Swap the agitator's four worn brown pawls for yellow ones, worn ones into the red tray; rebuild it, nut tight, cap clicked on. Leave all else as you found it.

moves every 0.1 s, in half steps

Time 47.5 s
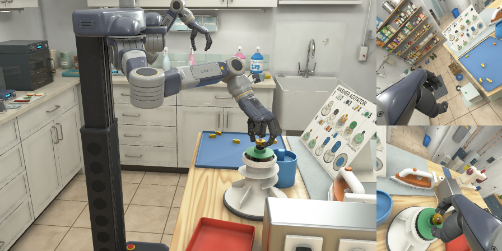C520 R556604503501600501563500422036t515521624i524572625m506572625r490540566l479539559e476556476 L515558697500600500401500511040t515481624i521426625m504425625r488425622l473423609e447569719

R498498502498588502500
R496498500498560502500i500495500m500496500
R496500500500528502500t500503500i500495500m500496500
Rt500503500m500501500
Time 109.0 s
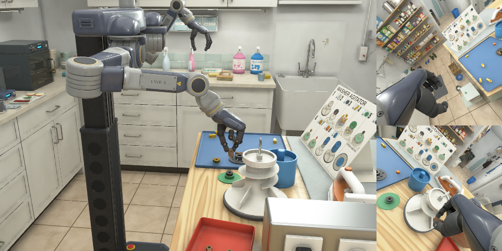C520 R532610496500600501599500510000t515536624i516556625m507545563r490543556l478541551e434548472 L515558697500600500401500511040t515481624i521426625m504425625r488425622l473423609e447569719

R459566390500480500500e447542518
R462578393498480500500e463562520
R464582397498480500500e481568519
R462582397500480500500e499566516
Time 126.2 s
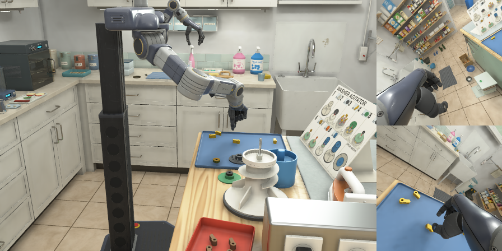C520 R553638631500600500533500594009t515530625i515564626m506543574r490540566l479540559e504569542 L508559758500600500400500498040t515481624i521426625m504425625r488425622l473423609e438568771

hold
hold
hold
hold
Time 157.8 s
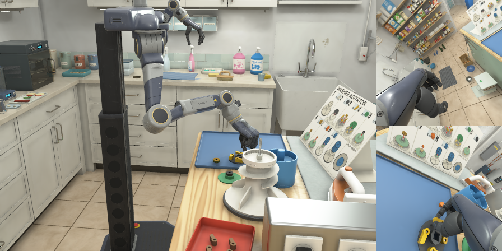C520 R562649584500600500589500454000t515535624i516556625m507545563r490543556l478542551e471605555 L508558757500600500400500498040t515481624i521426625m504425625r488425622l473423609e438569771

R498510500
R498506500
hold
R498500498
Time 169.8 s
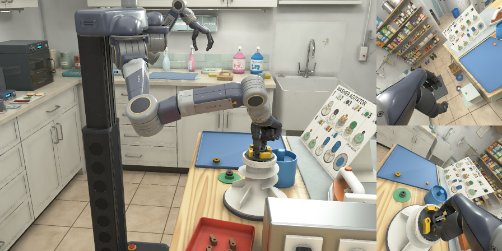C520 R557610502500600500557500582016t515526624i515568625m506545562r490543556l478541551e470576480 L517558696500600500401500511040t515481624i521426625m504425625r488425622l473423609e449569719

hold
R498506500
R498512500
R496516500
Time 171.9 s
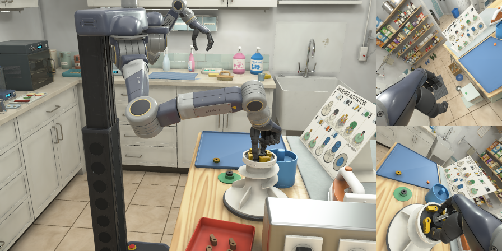C520 R556614502500600500557500582026t515518624i515575625m506544578r490541564l479540557e470578481 L517558696500600500401500511040t515481624i521426625m504425625r488425622l473423609e449569719

Rr500500502l500500502
R498496500m499501502r500500502
R498480502
R498458502i500501500m500499499l500499501e506476490
R498430502i500499500m500499497e507462484
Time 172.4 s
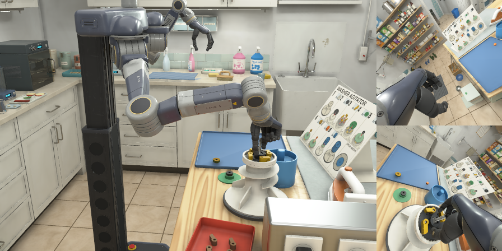C520 R557609502500600500557500582028t515518624i515578625m506545580r490541566l478539559e470575480 L517558696500600500401500511040t515481624i521426625m504425625r488425622l473423609e449569719

R494414506t501497500i499500500m500499496e509458484
R487428523500504500500m500500497
R482460541500510500500t500498500l501500500
R472504559500516500500m500499498
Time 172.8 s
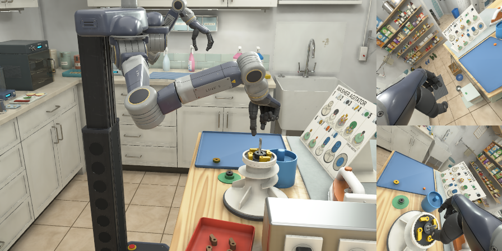C520 R555595507500600500560500580030t515516624i515577625m506544576r490541566l478539559e470570477 L517558696500600500401500510040t515481624i521426625m504425625r488425622l473423609e449569719

R465542575500520500500
R461570584500524500500e459556518
R461586584500524500500e457560524
R463594580500524500500e457566534
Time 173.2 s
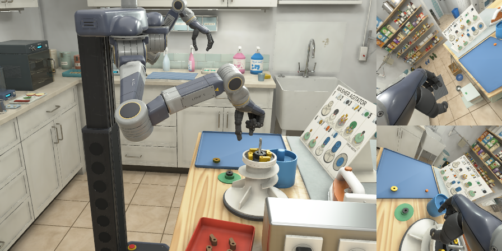C520 R547609525500600499572501569029t515516624i515577625m506543574r490541566l479539559e461582481 L517558696500600500401500511040t515481624i521426625m504425625r488425622l473423609e449569719

R467598575500526500500e458570544
R469602571502526500500e456570554
R473602563502524498500e454568558
R480596545500516498500e460552552
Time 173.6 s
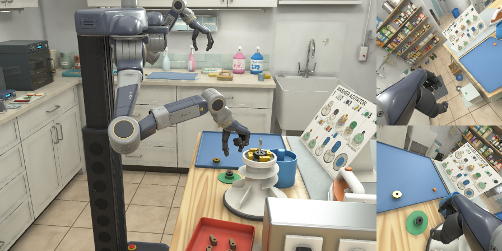C520 R541632541500600500585500553029t515516624i515577625m506543574r490541566l479539559e452597492 L517558697500600500401500511040t515481624i521426625m504425625r488425622l473423609e449569719

R487586525
R492566508498502500500
R496542500
R498520498
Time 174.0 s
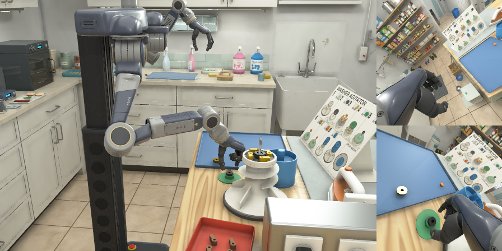C520 R539646544500600499586500551029t515516624i515577625m506543574r490541566l479539559e447602498 L517558697500600500401500511040t515481624i521426625m504425625r488425622l473423609e449569719

hold
hold
hold
hold
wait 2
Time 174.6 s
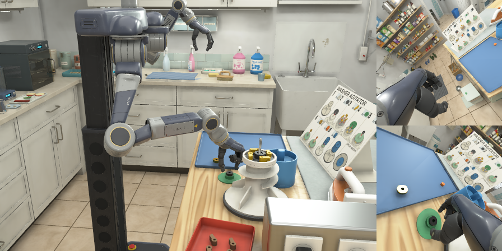C520 R539647544500600499586500551029t515516624i515577625m506543574r490541566l479539559e447602499 L517558697500600500401500511040t515481624i521426625m504425625r488425622l473423609e449569719

R498514498
R498530498t500504500i500496500
R498534498t500511500i500489500
R498530498t501505500i501496500r500500499
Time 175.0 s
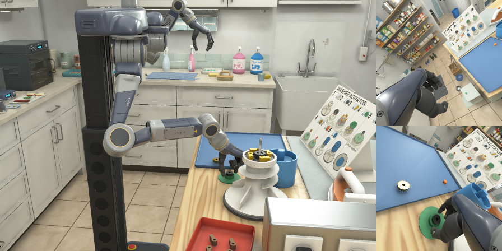C520 R539653544500600499586501551020t515522624i515572625m506543574r490541566l479539559e446603500 L517558697500600500401500511040t515481624i521426625m504425625r488425622l473423609e449569719

R498518498t500501500i500498500r500499500
Rt500499500i500498500
Rt500506499i500492499m500500499r500500499l500500499
Rt501512498i502487497m501500497r500500497l500500498
Rt501514497i502485496l501500497
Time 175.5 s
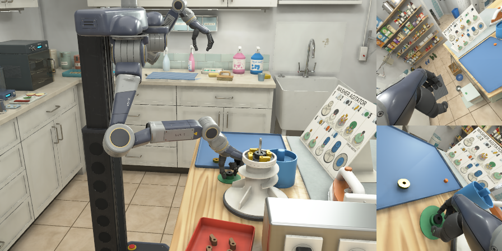C520 R539655544500600499586500551018t515523624i515569625m506543573r490540565l479539559e446603500 L517558697500600500401500511040t515481624i521426625m504425625r488425622l473423609e449569719

Rm500500497r500500497
R498494498t501514497m500500497r500500497l501501497
R498478500m500500497r500500497
R498454500m500500497r500500497l500500498
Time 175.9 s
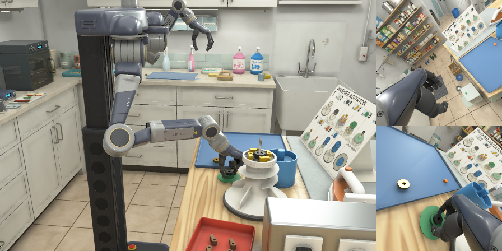C520 R539653544500600499586500551017t515523624i516568625m507543569r491540561l479540555e446603500 L517558697500600500401500511040t515481624i521426625m504425625r488425622l473423609e449569719

R500420496m500500497r500500497l500500498
R502392488
R509380472500490500500m500500497r500501497l500501498
R516380457500480500500
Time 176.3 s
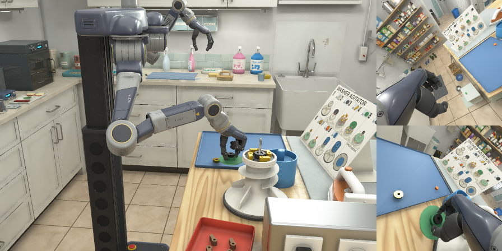C520 R540631541500600499585500553017t515523624i515568625m507543566r491540558l479540553e451598493 L517558697500600500401500511040t515481624i521426625m504425625r488425622l473423609e449569719

R522382445502474500500e551426436
R525386433502474502500m500501498r499501499l500501499
R529394425500474502500
R533402419500474500500
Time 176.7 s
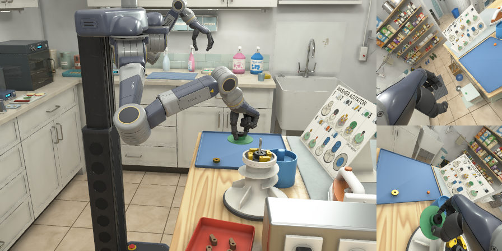C520 R546606527500600499573501569018t515523624i515568625m507544563r490541557l479541551e462581481 L517558696500600500401500511040t515481624i521426625m504425625r488425622l473423609e449569719

R536414410502476500500m500501499r500502499l500501499
R536432406502478500500e541438482
R533460419500480500500e534450489
R525488435500484500500
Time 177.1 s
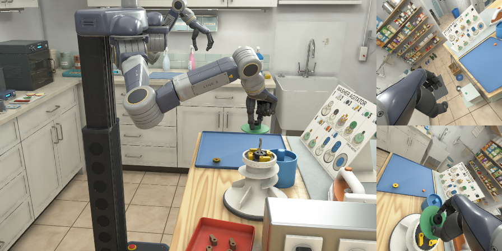C520 R554592508500600500560500580018t515523624i515568625m506545562r490543556l478542551e471568477 L517558696500600500401500511040t515481624i521426625m504425625r488425622l473423609e449569719

R512510461
R503522484
R498518496498500498500
hold
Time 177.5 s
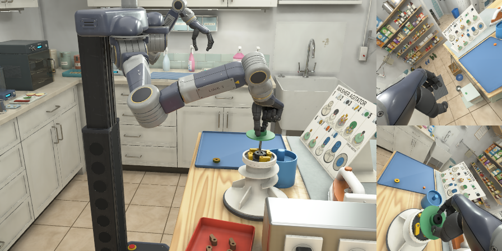C520 R556595502500600500557500582018t515523624i515568625m506545562r490543556l478542551e472569477 L517558696500600500401500511040t515481624i521426625m504425625r488425622l473423609e449569719

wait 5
R498498500
hold
hold
R500502500
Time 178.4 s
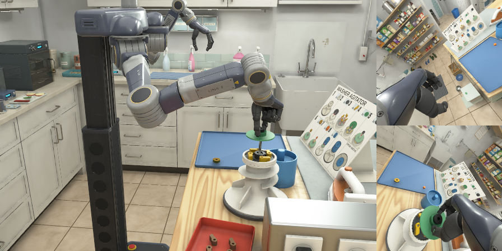C520 R556595502500600500557500582018t515523624i515568625m506545562r490543556l478542551e472569477 L517558696500600500401500511040t515481624i521426625m504425625r488425622l473423609e449569719

R500506500
R500510500
R498510500
R498508500
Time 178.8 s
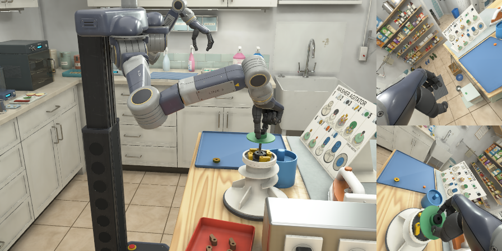C520 R557597502500600500557500582018t515523624i515568625m506545562r490543556l478542551e472570478 L517558696500600500401500511040t515481624i521426625m504425625r488425622l473423609e449569719

R498506500
hold
hold
hold
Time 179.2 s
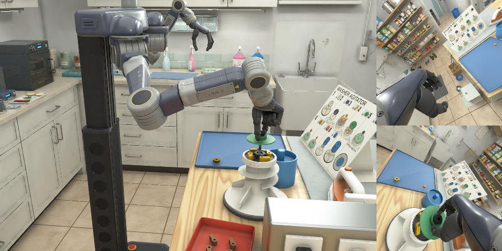C520 R557598502500600500557500582018t515523624i515568625m506545562r490543556l478542551e472571478 L517558696500600500401500511040t515481624i521426625m504425625r488425622l473423609e449569719

R498508500
R498516500
R496522500t502514497i501487497
R496526500
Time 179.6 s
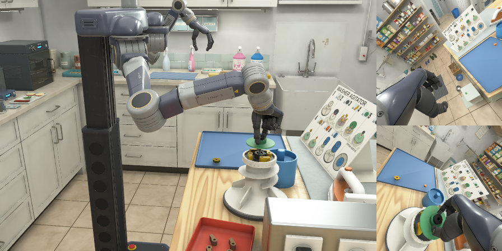C520 R557602502500600500557500582018t515523624i515568625m506545562r490543556l478542551e472572479 L517558696500600500401500511040t515481624i521426625m504425625r488425622l473423609e449569719

R498530500e496508502
R498534500t501511498i501490498
R498526500t500504499i501497499
R498516500t499499500i500501500
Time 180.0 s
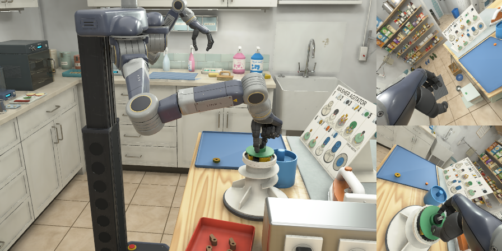C520 R557609502500600500557500582019t516523624i515569625m506545562r490543556l478542551e471575480 L517558696500600500401500511040t515481624i521426625m504425625r488425622l473423609e449569719

R498506500t500497500i501502500
Rt500496500i500503500
Rt500496500i500504500
Rt500496500i500505500m500499505r500498504l500498504
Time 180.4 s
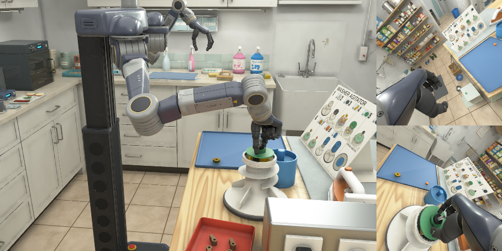C520 R557609502500600500557500582025t515519624i515573625m506545562r490543556l478542551e470575480 L517558696500600500401500511040t515481624i521426625m504425625r488425622l473423609e449569719

Rm500498507r500499504l500499503
R498496500m500499509r500498507l501498506
R498484500i500501500m500500506l500499503
R498466500m500500505r500500504l500500503
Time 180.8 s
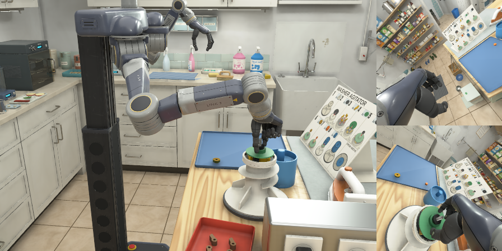C520 R557607502500600500557500582028t515517624i515576625m506543572r490541563l478540556e471575480 L517558696500600500401500511040t515481624i521426625m504425625r488425622l473423609e449569719

R496448500r500500502l500500502
R496440500m500500502r500500502
R498450500
R498466502r500500502l500500501e508476494
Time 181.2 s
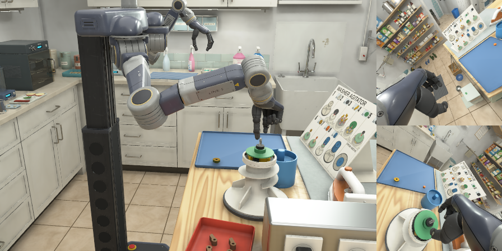C520 R557596503500600500557500582028t515517624i515576625m506543574r490541565l478540558e472570478 L517558696500600500401500511040t515481624i521426625m504425625r488425622l473423609e449569719

R498484500
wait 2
Rl501499501
hold
Rt500497501i501505501m499500504
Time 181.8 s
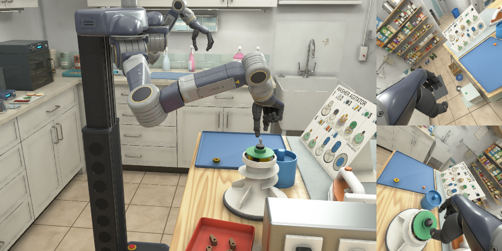C520 R557595502500600500557500582028t515517624i515576625m506543574r490541566l479539560e473568477 L517558696500600500401500511040t515481624i521426625m504425625r488425622l473423609e449569719

Rt500488502i503514502m499504522
R498498500t500478500i505523500m498527543
Rt500476498i506522498m500552545
Rt500482497i506516497m500557528
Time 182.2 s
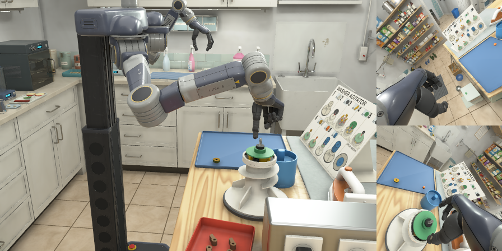C520 R557595502500600500557500582069t515498625i520598626m504566616r490541566l479539560e473568477 L517558696500600500401500511040t515481624i521426625m504425625r488425622l473423609e449569719

Rm502537508
Rm501518500
hold
hold
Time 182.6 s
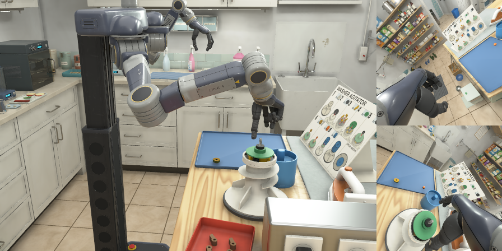C520 R557595502500600500557500582096t515488623i523606624m506605625r490541566l479539560e473568477 L517558696500600500401500511040t515481624i521426625m504425625r488425622l473423609e449569719

hold
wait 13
R496480500
R496464502t500509501i500492501m500495500
R493470514500494500500t500517501i500484501m500487500
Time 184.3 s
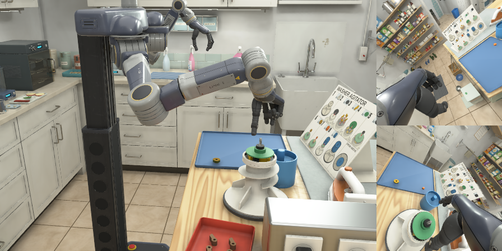C520 R557591503500600500557500582096t515490623i523604624m506605625r490541566l479539560e473567477 L517558696500600500401500511040t515481624i521426625m504425625r488425622l473423609e449569719

R487488529500488500500t500516501i500485501
R480520549500478500500t500513500i500488500m500488500
R473548571500468500500t500514500i500488500m500488500e504530512
R466566587500460500500t500515500i500488500m500488500e505536516
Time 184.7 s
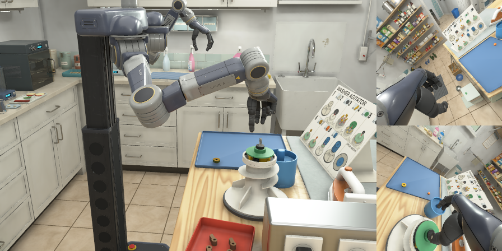C520 R553595513500600500542500591064t515509624i523586625m506589625r490541566l479539560e474570478 L517558696500600500401500511040t515481624i521426625m504425625r488425622l473423609e449569719

R462572596500456500500t500507500i500488500m500488500
R460574598500456500500t500503500i500495500m501489500
R460574598500456500500t500502500i500496500m501495500
R462574598500454502500m500496500e523534529
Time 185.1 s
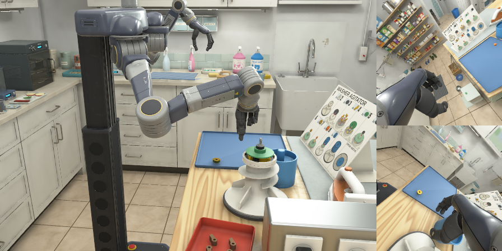C520 R545611535500600499510501600043t515517624i523575625m507575625r490541566l479539560e476580484 L517558696500600500401500511040t515481624i521426625m504425625r488425622l473423609e449569719

R462574598500454502500t500499500i500499500m500499500e527528531
R462574598502456500500t500504500i500497500m500496500r500500499l500500499e529530535
R462574598502456500500t500501500i500499500m500499500l500501500e532530541
R460574596500456500500t500505500i500498500m500498500e538528546
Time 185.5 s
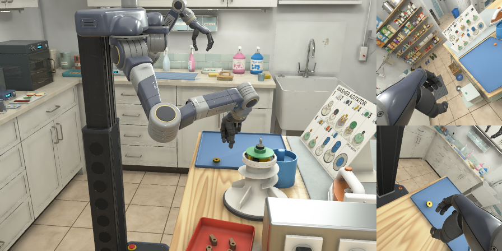C520 R537628557500600500475500597038t515520624i523573625m506573625r490541566l479539559e483586492 L517558697500600500401500511040t515481624i521426625m504425625r488425622l473423609e449569719

R462572594500458500500t499500500i500501500m500501500l500500501e540524548
R467566581502462500500e538520548
R475558563502468498500t500499500r500500501e530516543
R483546535500482498500e515512529
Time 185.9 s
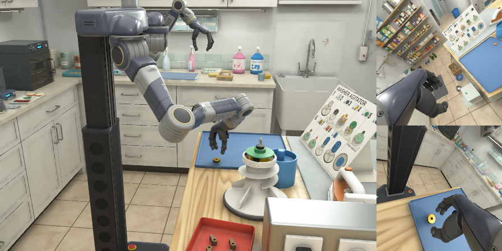C520 R530643575500600500448500585038t515520624i523573625m506574625r490541566l479539560e491590503 L517558697500600500401500511040t515481624i521426625m504425625r488425622l473423609e449569719

R493534512e503510514
R496518500
hold
hold
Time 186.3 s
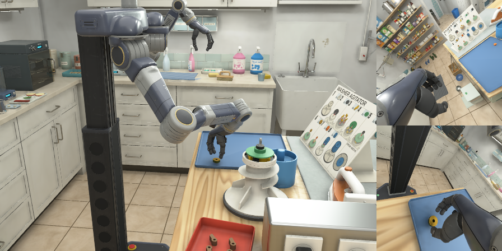C520 R529648577500600499446501584038t515520624i523574625m506574625r490541566l479539560e492592504 L517558697500600500401500511040t515481624i521426625m504425625r488425622l473423609e449569719

hold
hold
hold
R498500498
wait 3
R498512496
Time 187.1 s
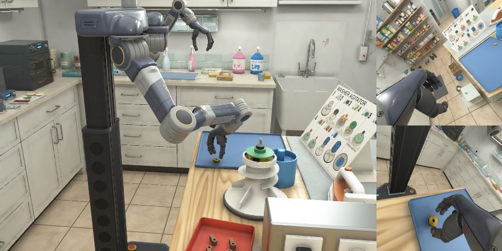C520 R529648577500600499446501584038t515520624i523574625m506574625r490541566l479539560e492592504 L517558697500600500401500511040t515481624i521426625m504425625r488425622l473423609e449569719

R498524496t500504500i500496500m500496500
R498528498t500508500i500492500m500492500
R498526498t500505500i500498500m500498500r500500499l500500499
R496514498t500502500i500498500m500498500
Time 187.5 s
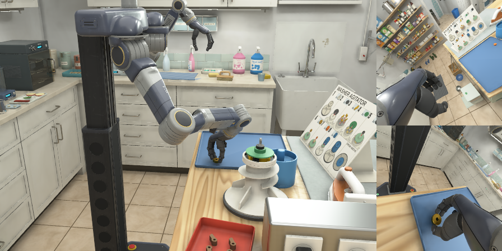C520 R529654576500600499446501584027t515526624i523568625m506568625r490541566l479539560e491594506 L517558697500600500401500511040t515481624i521426625m504425625r488425622l473423609e449569719

R498504498500500500500t500504500m500501500
hold
Rr500500501
Rt500503499i500498499m500498499
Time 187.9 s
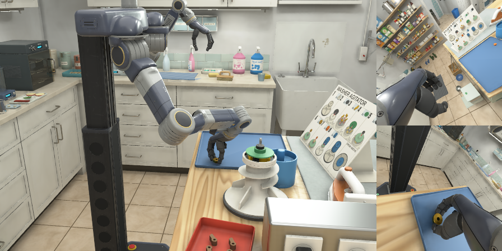C520 R529655576500600499446501584026t515528625i523569626m506570625r490541566l478539559e490594506 L517558697500600500401500511040t515481624i521426625m504425625r488425622l473423609e449569719

Rt501508498i500495499m500495499r500500498l501500498
R498496498t501513496i499492498m500493498
R498480498r500500497l501501497
R500460494t501513496m499493498r500500497
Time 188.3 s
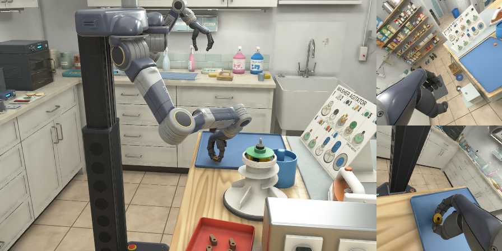C520 R529652576500600499446501584023t515529624i523567625m507568625r490540563l479540557e491594506 L517558697500600500401500511040t515481624i521426625m504425625r488425622l473423609e449569719

R505444476500502500500l500500498
R514434455r500500497l500500498e503470470
R523426433502504500500r500500497l500500498e500462460
R529424415502506500500e496460458
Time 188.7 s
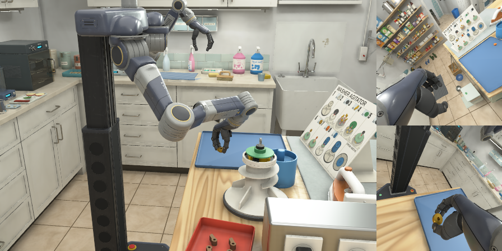C520 R534637565501600500448500586023t515530624i523567625m506568625r491540560l479540554e490588499 L517558697500600500401500511040t515481624i521426625m504425625r488425622l473423609e449569719

R532424405500506502500r500500497l500501498
R532424405500504502500
R532424405500504500500
R532424405498506500500r499501498l500501498e505448470
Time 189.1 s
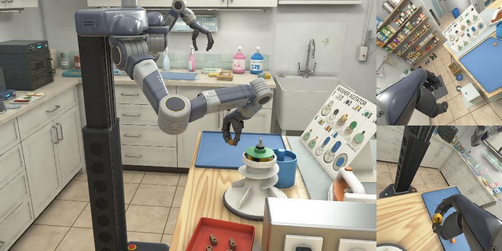C520 R541620544500600500452500588023t515530624i523567625m506568625r491540558l479541552e489579491 L517558697500600500401500511040t515481624i521426625m504425625r488425622l473423609e449569719

R532422407498506500500e509442474
R532422407500506500500e511432474
R532424407500506500500t500512497r500502499e515414473
R532426405e515406479
